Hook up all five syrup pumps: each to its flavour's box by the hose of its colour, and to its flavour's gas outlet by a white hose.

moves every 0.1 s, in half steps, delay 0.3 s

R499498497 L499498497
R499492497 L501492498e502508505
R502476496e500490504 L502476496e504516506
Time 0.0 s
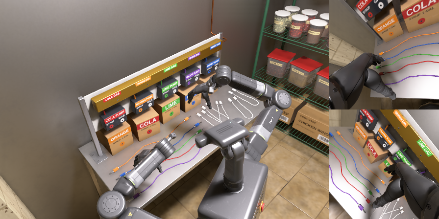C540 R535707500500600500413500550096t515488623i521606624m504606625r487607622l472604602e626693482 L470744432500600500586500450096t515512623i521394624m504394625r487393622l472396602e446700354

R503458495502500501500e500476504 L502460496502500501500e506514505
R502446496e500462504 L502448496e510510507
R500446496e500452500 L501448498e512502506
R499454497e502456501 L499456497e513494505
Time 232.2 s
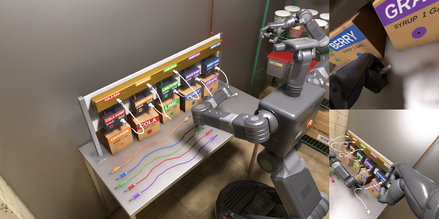C540 R636663584454588488413459529018t517524606i517570608m506544574r490540566l479539559e729686566 L560778578502599517590505456000t517459608i520449609m507456574r490460566l478461560e536720493

L502506496501500498500t501493496
L502504496500500500500m500500497r500500497l501500497
Lt501493496m500500497r500500497l501500498
Lm500500497r500500497l500500498
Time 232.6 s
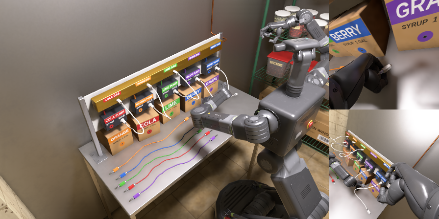C540 R636663583454588488413459529018t517524606i517570608m506544574r490540566l479539559e729686566 L561778577509597522593500464000t517458607i519448608m507456573r490460565l479461558e536723491

Lm500500497r500500497l500500498
Lm500500497r500500497l500500498
L498498499500500500500m500500497r500499497l500499498
Lm500500497l500499498
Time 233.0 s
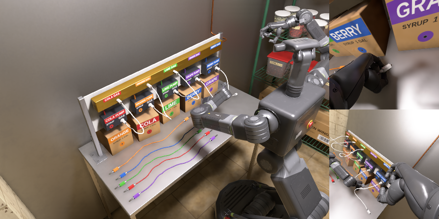C540 R636663583454588488413459529018t517524606i517570608m506544574r490540566l479539559e729686566 L561778577509597523593500464000t517458606i520448608m507456569r490460561l479461555e536723491

Lm500500497r500499498
Lm500499498r500499499l500499499
Ll500499499
Lt502491495i501509495r499498499
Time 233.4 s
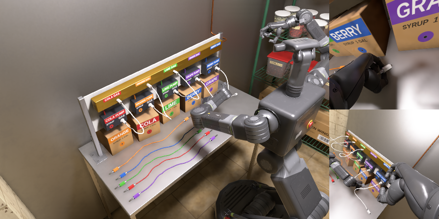C540 R636663584454588488413459529018t517524606i517570608m506544574r490540566l479539559e729686566 L561778577509597523593500464000t517458607i520449608m507456565r490459558l479460552e535723491

Lt502487492i501512492
Lt502488493
Lt503486491i503513491
Lt503484490i503514490
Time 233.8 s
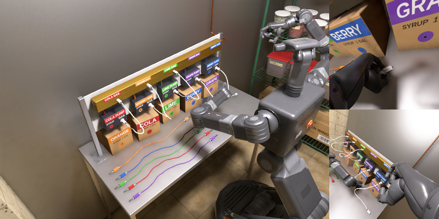C540 R636663584454588488413459529018t517524606i517570608m506544574r490540566l479539559e729686566 L561778577509597522593500464000t517459607i520449608m507455563r490458557l478459551e535723491

Lt503484489i503515489
hold
hold
hold
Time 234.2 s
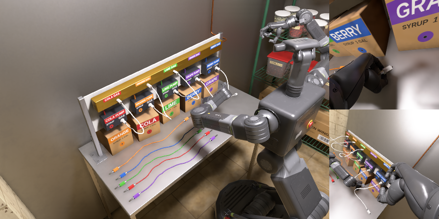C540 R636663584454588488413459529018t517524606i517570608m506544574r490540566l479539559e729686566 L561778577509597522593500464000t517458607i519449608m507455563r490457556l478459551e536723491

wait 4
Lt503484490i503514490
Lt502493494i502506494m500500502r500501502l500501501
Lt501507499i499491499m500501507r500501504l501502505
Lt500517501i498482500r500502508l501503506
Lt500515501i497482501m499500506r500501505l501501506
Lt499512502m499500506r500500502
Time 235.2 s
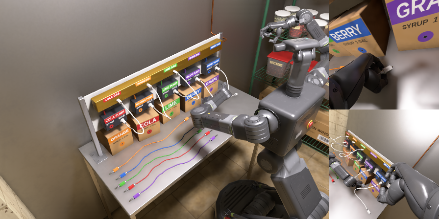C540 R636663584454588488413459529018t517524606i517570608m506544574r490540566l479539559e729686566 L561778577509597522593500464000t517458606i520449607m507455564r490458557l478459552e536723491

Lt499507501r500500502l500499502
Lt499505500
Lr500500502l500500501
Lr500500501
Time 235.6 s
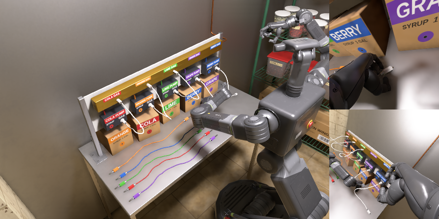C540 R636663584454588488413459529018t517524606i517570608m506544574r490540566l479539559e729686566 L560778577509597522593500464015t517474606i517431607m506456572r490459563l479461558e535723491

Lr500501501
hold
hold
L499494497t500499500
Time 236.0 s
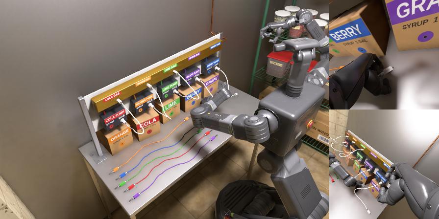C540 R636663584454588488413459529018t517524606i517570608m506544574r490540566l479539559e729686566 L560778577509597522593500464020t517478606i517430607m506456574r490460566l478461560e535723491

L499490497
L498486499
L498488499t500499500
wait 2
L501498498
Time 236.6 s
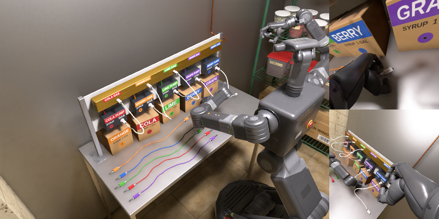C540 R636663584454588488413459529018t517524606i517570608m506544574r490540566l479539559e729686566 L560777577509597522593500464019t517477606i517430607m506456574r490460566l478461560e535722491

L501496498495498502500
L503494499489494503500
L502492501487492504500
L502494501487492504500
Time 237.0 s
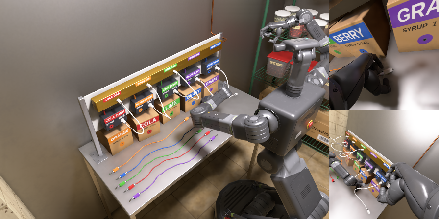C540 R636663584454588488413459529018t517524606i517570608m506544574r490540566l479539559e729686566 L561776577509597522593500464018t517476606i517430607m506456574r490460566l478461560e535722491

L502494501487492504500
L503494499484490505500
L502492501484490505500
L503492499487492504500
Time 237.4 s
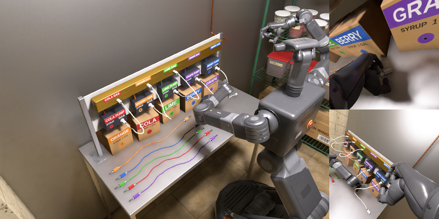C540 R636663584454588488413459529018t517524606i517570608m506544574r490540566l479539559e729686566 L561775577505599513595499469018t517476606i517430607m506456574r490460566l478461560e539720495

L503494499487492503500
L503494499489494503500
hold
hold
